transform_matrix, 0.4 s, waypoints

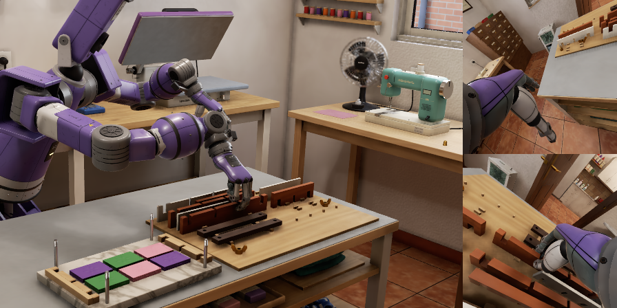R 651 -161 48, 0 0 -100, 81 -58 0, 6, tips 15 37 124, 24 58 125, 6 58 125, -10 40 63. L 455 302 121, 0 0 -100, -100 0 0, 96, tips 15 12 123, 21 -106 124, 4 -106 125, -13 -107 122. Base. Camera 953 -1802 654, -19 94 -27, 98 21 4
right matrix: 0.584 0.812 0.002 0.651 0.812 -0.584 -0.005 -0.161 -0.002 0.005 -1.000 0.048; gripper: 0.006; thumb: 0.015 0.037 0.124; index: 0.024 0.058 0.125; middle: 0.006 0.058 0.125; ring: -0.010 0.040 0.063
left matrix: 0.002 -1.000 -0.002 0.455 -1.000 -0.002 0.001 0.302 -0.001 0.002 -1.000 0.121; gripper: 0.096; thumb: 0.015 0.012 0.123; index: 0.021 -0.106 0.124; middle: 0.004 -0.106 0.125; ring: -0.013 -0.107 0.122
base: 0.000 0.000 0.000

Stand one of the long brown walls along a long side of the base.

right matrix: 0.584 0.812 0.005 0.650 0.812 -0.584 -0.003 -0.169 0.001 0.006 -1.000 0.109; gripper: 0.000; thumb: 0.017 0.057 0.116; index: 0.022 0.047 0.121; middle: 0.005 0.048 0.121; ring: -0.010 0.040 0.059
left matrix: 0.000 -1.000 0.000 0.455 -1.000 0.000 0.000 0.302 0.000 0.000 -1.000 0.121
